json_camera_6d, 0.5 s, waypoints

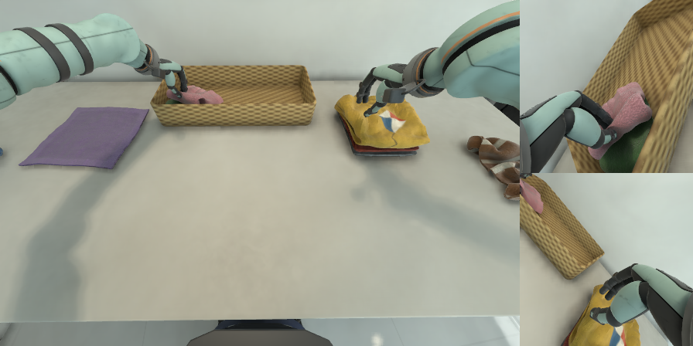R 229 -147 408, -2 41 91, -11 -91 40, 24, tips 13 21 105, 18 58 105, 3 58 105. L -235 -239 564, 2 54 84, -37 78 -50, 5, tips 10 -32 104, 16 -48 105, 4 -51 106. Base. Head 0 34. Camera 399, 0 -58 -81
{"right": {"position": [0.229, -0.147, 0.408], "rotation": [-0.994, 0.094, -0.063, -0.111, -0.909, 0.401], "gripper": 0.024, "thumb": [0.013, 0.021, 0.105], "index": [0.018, 0.058, 0.105], "middle": [0.003, 0.058, 0.105]}, "left": {"position": [-0.235, -0.239, 0.564], "rotation": [0.928, 0.304, -0.214, -0.372, 0.783, -0.499], "gripper": 0.005, "thumb": [0.010, -0.032, 0.104], "index": [0.016, -0.048, 0.105], "middle": [0.004, -0.051, 0.106]}, "base": [0.000, 0.000, 0.000], "head": [-0.001, 0.600]}

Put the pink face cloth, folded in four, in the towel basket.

{"right": {"position": [0.229, -0.147, 0.408], "rotation": [-0.994, 0.093, -0.063, -0.111, -0.909, 0.401], "gripper": 0.024, "thumb": [0.013, 0.021, 0.105], "index": [0.018, 0.058, 0.105], "middle": [0.003, 0.058, 0.105]}, "left": {"position": [-0.240, -0.231, 0.565], "rotation": [0.917, 0.324, -0.232, -0.398, 0.750, -0.528], "gripper": 0.000, "thumb": [0.015, -0.049, 0.096], "index": [0.017, -0.037, 0.100], "middle": [0.004, -0.044, 0.102]}, "base": [0.000, 0.000, 0.000], "head": [-0.001, 0.601]}
